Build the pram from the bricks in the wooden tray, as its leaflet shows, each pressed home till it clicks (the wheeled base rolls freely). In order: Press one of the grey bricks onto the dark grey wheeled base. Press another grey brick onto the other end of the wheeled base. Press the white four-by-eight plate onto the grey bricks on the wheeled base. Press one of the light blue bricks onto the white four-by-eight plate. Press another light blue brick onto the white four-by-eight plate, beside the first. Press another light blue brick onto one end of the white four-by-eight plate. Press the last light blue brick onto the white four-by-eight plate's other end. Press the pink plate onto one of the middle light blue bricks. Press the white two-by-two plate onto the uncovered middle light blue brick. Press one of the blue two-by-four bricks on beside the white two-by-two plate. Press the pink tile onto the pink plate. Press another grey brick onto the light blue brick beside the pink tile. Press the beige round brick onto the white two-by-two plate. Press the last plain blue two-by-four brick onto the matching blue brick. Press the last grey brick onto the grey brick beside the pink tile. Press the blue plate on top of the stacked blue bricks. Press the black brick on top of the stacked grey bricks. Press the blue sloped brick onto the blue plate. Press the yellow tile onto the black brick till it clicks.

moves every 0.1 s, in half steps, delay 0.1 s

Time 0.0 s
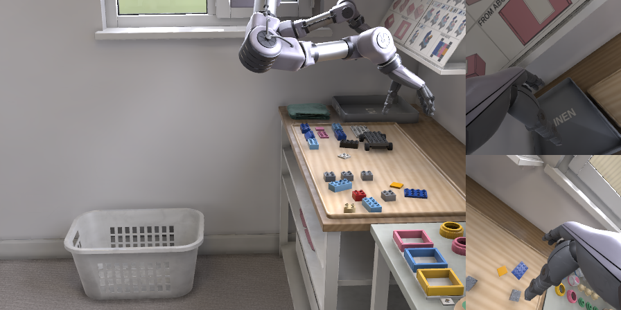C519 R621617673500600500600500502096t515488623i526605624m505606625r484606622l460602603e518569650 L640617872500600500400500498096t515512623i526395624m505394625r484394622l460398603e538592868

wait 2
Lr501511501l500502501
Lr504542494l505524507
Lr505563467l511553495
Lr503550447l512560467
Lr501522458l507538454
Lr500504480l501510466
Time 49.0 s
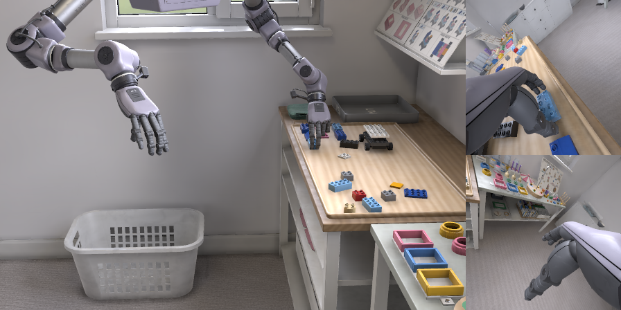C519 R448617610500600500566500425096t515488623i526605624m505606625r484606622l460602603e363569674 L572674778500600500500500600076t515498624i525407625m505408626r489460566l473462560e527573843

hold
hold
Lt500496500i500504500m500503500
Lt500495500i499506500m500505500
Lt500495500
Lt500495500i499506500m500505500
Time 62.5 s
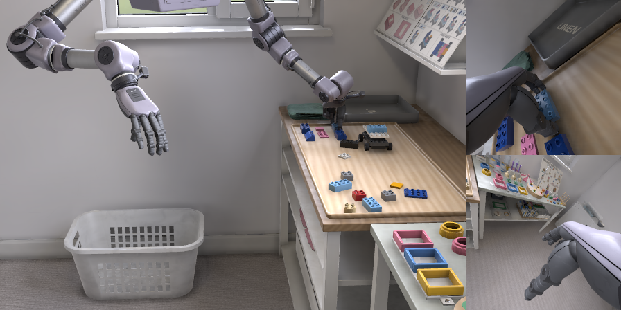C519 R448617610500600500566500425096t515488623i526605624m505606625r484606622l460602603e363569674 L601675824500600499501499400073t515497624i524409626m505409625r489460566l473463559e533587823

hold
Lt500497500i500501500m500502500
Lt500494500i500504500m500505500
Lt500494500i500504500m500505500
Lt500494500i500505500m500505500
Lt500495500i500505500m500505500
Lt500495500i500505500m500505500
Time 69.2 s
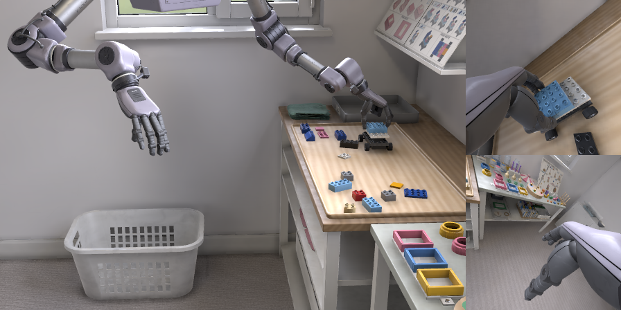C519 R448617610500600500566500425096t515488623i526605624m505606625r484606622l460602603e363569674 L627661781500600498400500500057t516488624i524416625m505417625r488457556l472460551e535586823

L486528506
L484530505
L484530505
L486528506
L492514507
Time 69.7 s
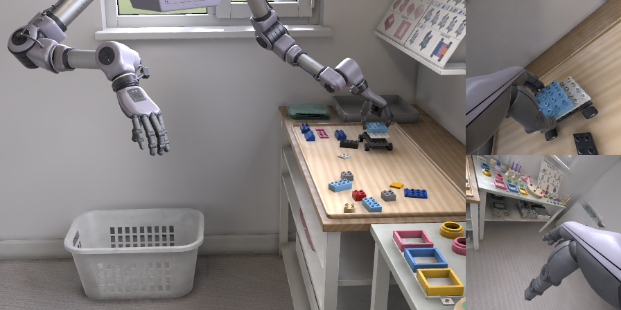C519 R448617610500600500566500425096t515488623i526605624m505606625r484606622l460602603e363569674 L627661781500600498400500500057t516488624i524416625m505417625r488457556l472460551e535586823

L499500506502498501500
L500498504
L502500501500500500500
hold
L500500500
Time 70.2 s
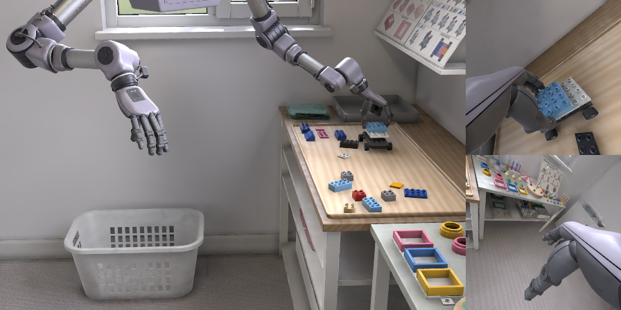C519 R448617610500600500566500425096t515488623i526605624m505606625r484606622l460602603e363569674 L627661782500600498400500499057t515488624i524416625m505416625r488457556l472460551e536586823

Lt503466492i499517498m500517496
Lt501488499i500506500m500506499
Lt500501500i500499500m500500501
Lm500499500
Li500499500
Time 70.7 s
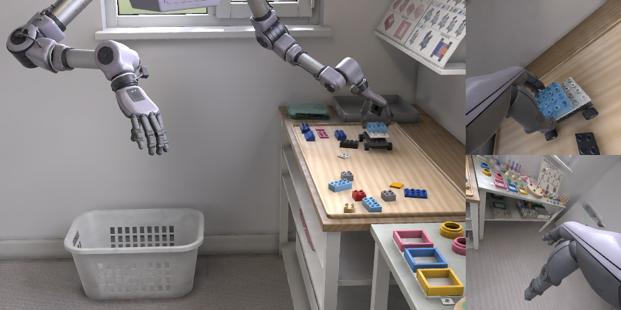C519 R448617610500600500566500425096t515488623i526605624m505606625r484606622l460602603e363569674 L627661782500600498400500500060t515490624i524416626m505415625r488457556l472460551e536586823

Lt500499500m500499500
Lt500502500i500497500m500497500
Lt500506500i501493500m500493500r500501503l500501502
Lt500510500i501490500m500491500r500501505l500501504
Lt500506500i501494500m500494500r500501505l500501504
Lt500502500i500499500m500498500r500501505l500501505
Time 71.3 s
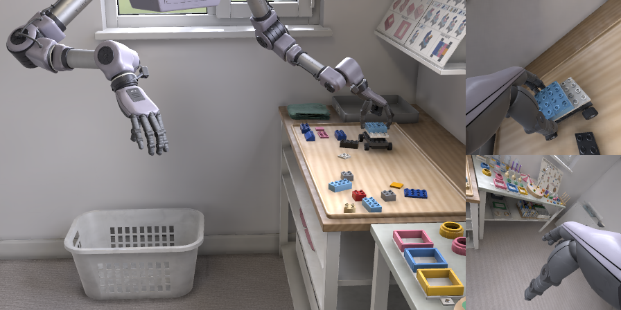C519 R448617610500600500566500425096t515488623i526605624m505606625r484606622l460602603e363569674 L627661782500600498400500500074t515497624i525407626m505408625r488458559l472461553e536586823

Li500502500m500501500r500501505l500501504
Lt500499500i500502500m500502500r500501504l500501504
L500498500i500503500m500503500
L500494500r500501501
L500482500
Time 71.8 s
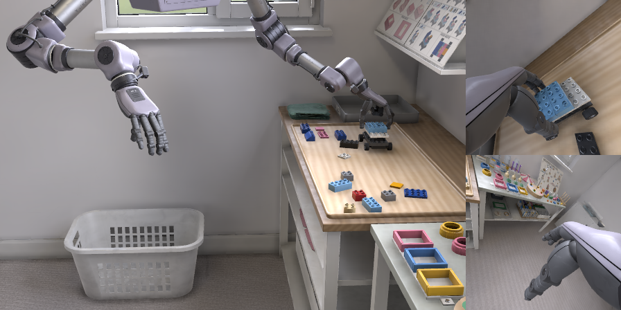C519 R448617610500600500566500425096t515488623i526605624m505606625r484606622l460602603e363569674 L627661782500600498400500500076t515499624i525408626m505407625r489459565l473462559e536585824

L500468500
L502454501
L501452503
L500470500
hold
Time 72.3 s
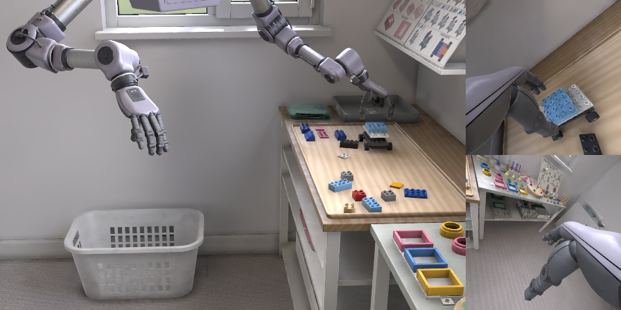C519 R448617610500600500566500425096t515488623i526605624m505606625r484606622l460602603e363569674 L627652782500600498400500500075t515498624i525409626m505408625r489460566l473462559e538580830

hold
hold
hold
B503495502
B509486506
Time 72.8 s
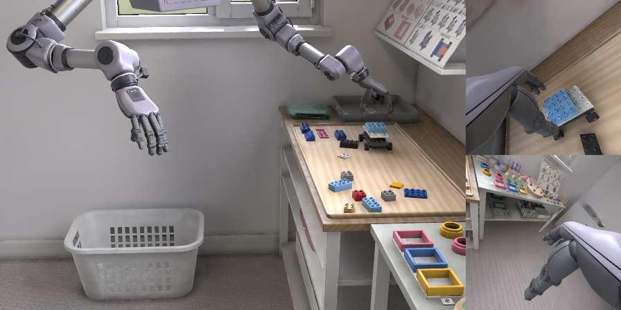C519 R448617610500600500566500425096t515488623i526605624m505606625r484606622l460602603e363569674 L627650782500600498400500500075t515498624i525409626m505408625r489460566l473462559e539579831

B516476510
B522468513
B528460515
B532454518
B534449520
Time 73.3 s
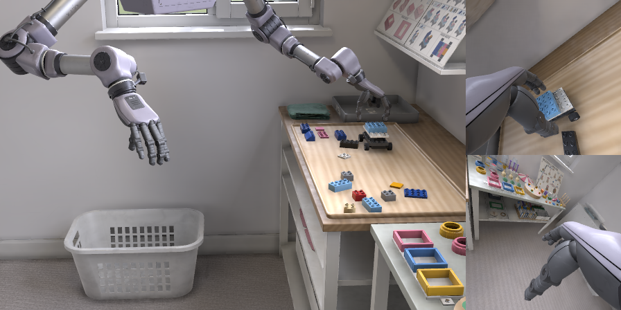C519 R450617591500600500570500428096t515488623i526605624m505606625r484606622l460602603e362569654 L621650771500600498400500495075t515498624i525409626m505408625r489460566l473462559e532579818

B536446522
B537446522
B537446522
B535449520
B532453519
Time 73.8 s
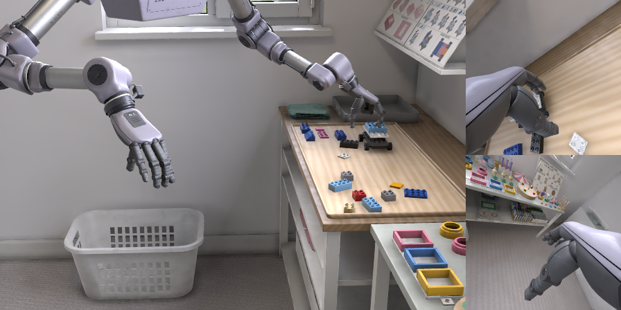C519 R455617557500600500575500434096t515488623i526605624m505606625r484606622l460602603e363569614 L611650750500600498401500487075t515498624i525409626m505408625r489460566l473462559e519579790

B528459516
B522467513
B516476509
B510486506
hold
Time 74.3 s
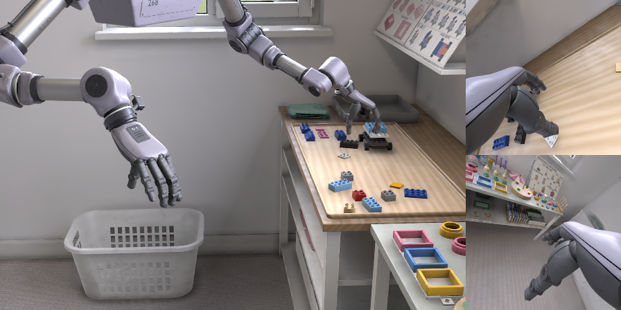C519 R459617535500600500578500438096t515488623i526605624m505606625r484606622l460602603e365569584 L605651735500600498402500482075t515498624i525409626m505408625r489460566l473462559e511579769

hold
hold
hold
hold
hold
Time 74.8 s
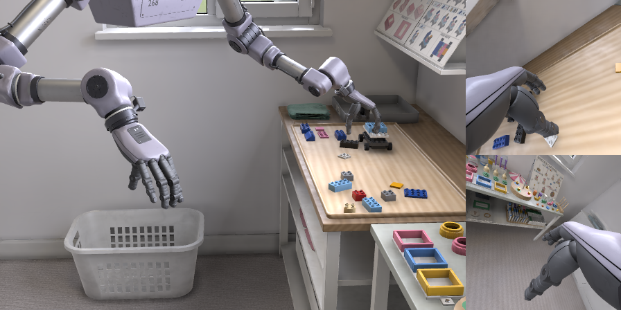C519 R460617535500600500579500438096t515488623i526605624m505606625r484606622l460602603e365569583 L605651736500600498402500482075t515498624i525409626m505408625r489460566l473462559e510579768

L491492482500498500500i500499500m500499500
L482486460500494500500
L470490431500490500500
L461498413502486501500
L456508401502484501500
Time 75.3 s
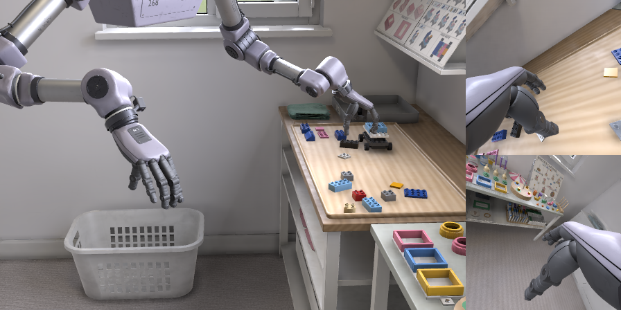C519 R460617535500600500579500438096t515488623i526605624m505606625r484606622l460602603e365569583 L601649725500600499403500477075t515498624i525408626m505408625r489460566l473462560e507583764

L456514401500486500500
L456518401500486500500
L457522404502486501500
L458528402502486501500
L458532407502486501500
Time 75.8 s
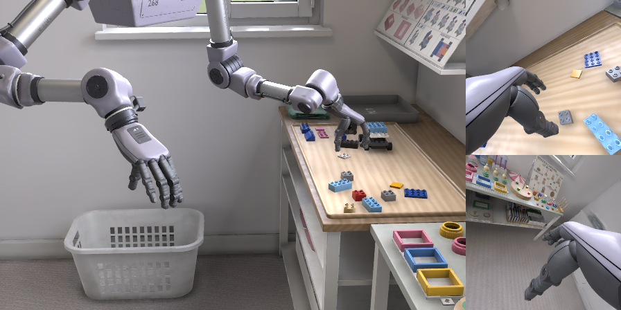C519 R460617534500600500579500438096t515488623i526605624m505606625r484606622l460602603e365569583 L589653699500600500407500463075t515498624i525408626m505408625r489460566l473462560e495600734

L460540415500486500500
L467546427500488500500
L478546451500492500500
L489538474
L495522493
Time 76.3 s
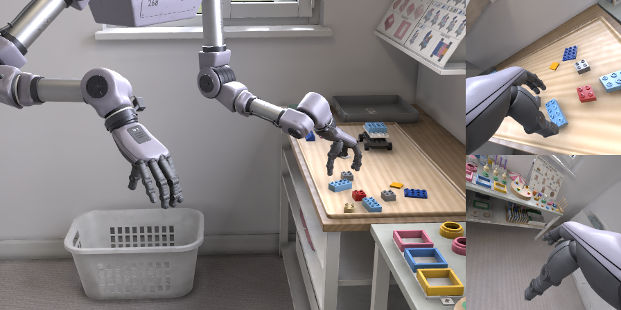C519 R460617534500600500579500438096t515488623i526605624m505606625r484606622l460602603e365569583 L580664680500600500411500454075t515498624i525408626m505408625r489460566l473462560e488603709

L498508499
hold
L500500500
hold
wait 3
L499510506500498500500
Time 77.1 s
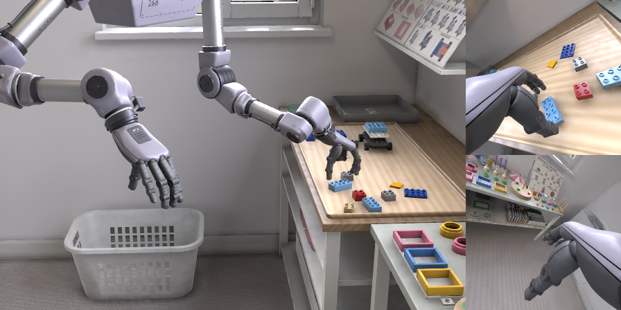C519 R460617534500600500579500438096t515488623i526605624m505606625r484606622l460602603e365569582 L580666679500600500411500454075t515498624i525408626m505408625r489460566l473462560e488603708

L497522510
L495534509
L498538504
L500532500
L501522498
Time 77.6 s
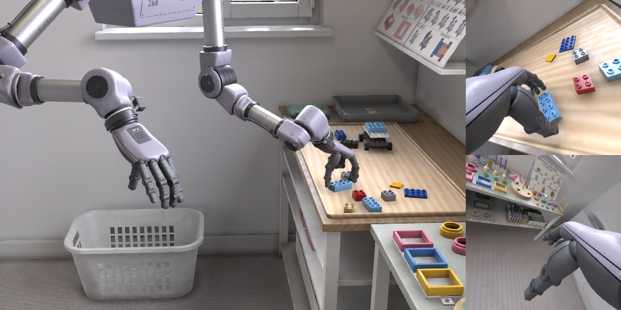C519 R460617534500600500579500438096t515488623i526605624m505606625r484606622l460602603e365569582 L579673681500600500412500453075t515498624i525408626m505408625r489460566l473462560e489603709

L500512500
hold
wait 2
Lt500498500i500501500m500502500
Lt500495500i500504500m500505500
hold
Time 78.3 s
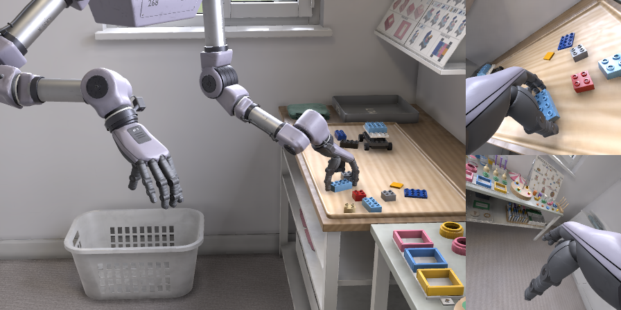C519 R460617534500600500579500438096t515488623i526605624m505606625r484606622l460602603e365569582 L579675681500600500412500453074t515497624i525409626m505409625r489460566l473462560e490603708

Lt500495500i500504500m500505500
Lt500495500i500504500m500505500
Li500504500m500505500
Lt500496500i500504500m500505500
Lt500501500i500504500m500500499
Lt500499500i500500499m500501500
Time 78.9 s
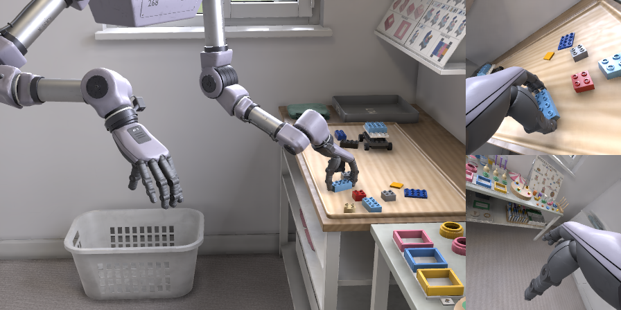C519 R460617534500600500579500438096t515488623i526605624m505606625r484606622l460602603e365569582 L579675681500600500412500453061t515492624i524415626m505416626r489460566l473462560e490603708

Lt501482499i500506500m500508499r500500499l500500499
Lt503465494i499514499m500516497r500500497l500500497
Lt504456488i498521497m500522494
L500496500t503458489i498522497r500500497
L503480504t503457487i498524496m500524493r500500497l500500498
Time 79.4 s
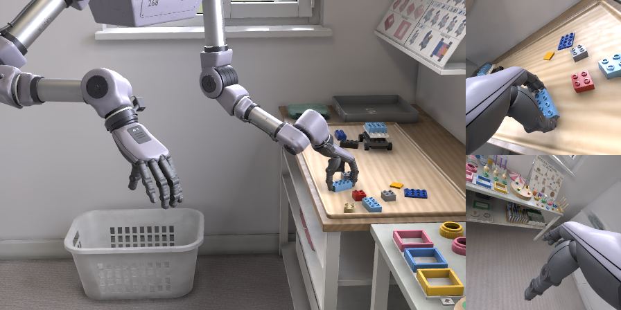C519 R460617534500600500579500438096t515488623i526605624m505606625r484606622l460602603e365569582 L579675681500600500412500453057t515489624i524416625m505416625r489460563l473462557e490603708

L506460510500502500500l500500498
L520448532500506500500r500500497l500500498
L532446557500508500500t505457488r500499497l500500498
L541450574500512500500
L546456582500514500500t506457488r500499498l500499498
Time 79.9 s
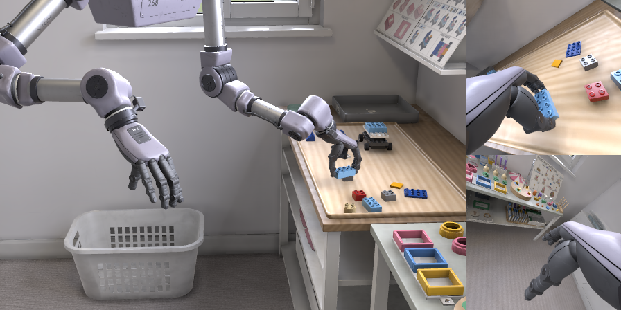C519 R460617534500600500579500438096t515488623i526605624m505606625r484606622l460602603e365569582 L583665687500600500410500456057t513489624i524417625m505416625r489460559l473462554e490603716

L546466586502514501500
L547470589502514501500
L549474590500514500500r500499499l500499499
L550478588500514500500
L550480591500514500500
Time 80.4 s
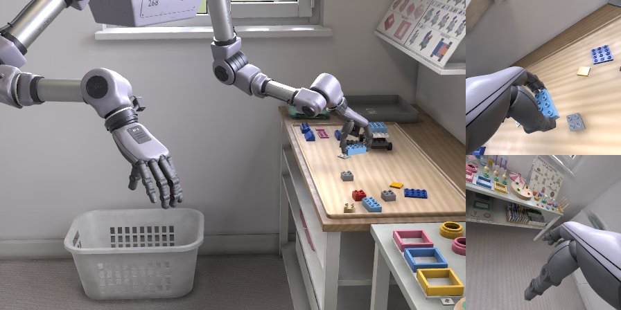C519 R460617534500600500579500438096t515488623i526605624m505606625r484606622l460602603e365569582 L596656710500600500405500468057t514489624i524417625m505417625r488459557l473461552e500597741

L549482590500514500500
L548484591500514500500
L549486590500512500500
L550488591500514500500
L549490590500514500500
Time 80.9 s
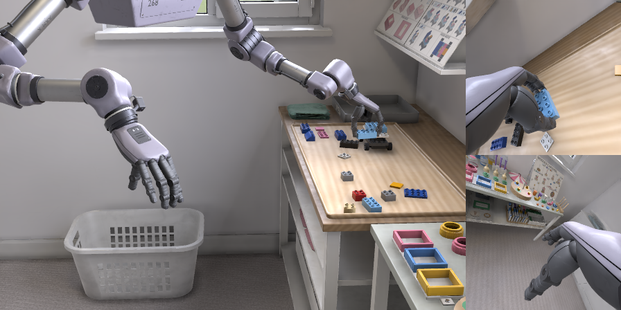C519 R460617534500600500579500438096t515488623i526605624m505606625r484606622l460602603e365569582 L609651735499600500402499481057t514489624i524417625m505417625r488458556l472460552e513582763

L548494591501514498500
L549496590501514498500
L545502583500512500500
L543506575500512500500
L530512556
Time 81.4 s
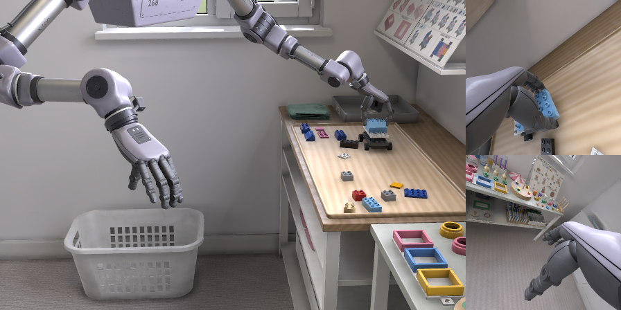C519 R460617534500600500579500438096t515488623i526605624m505606625r484606622l460602603e365569582 L622650759499600500400499494057t514489624i524417625m505417625r488458556l472460552e523571770

L519516534501504498500
L507512513
L502506505
hold
hold
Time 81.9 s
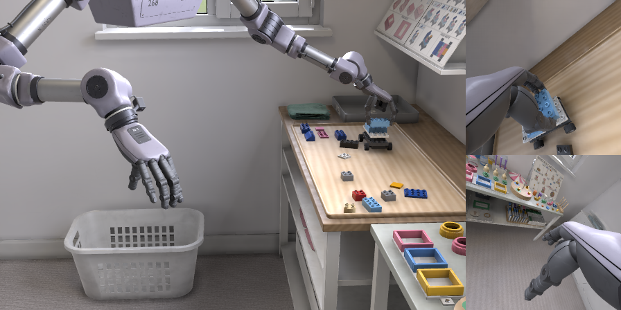C519 R460617534500600500579500438096t515488623i526605624m505606625r484606622l460602603e365569582 L627653767500600500400500498057t514489624i524417625m505417625r488458556l472460552e528571766

hold
hold
hold
L499504493496502498500
L499510488494504499500
L500514491
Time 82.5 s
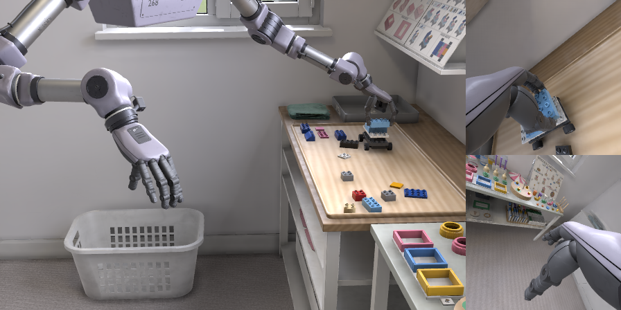C519 R460617534500600500579500438096t515488623i526605624m505606625r484606622l460602603e365569582 L627654766501600499400501499057t514489624i524417625m505417625r488458556l472460552e527572766

L502516496t506457487r500499499l500499499
L501516498
L499516502
L501514503
L500512504
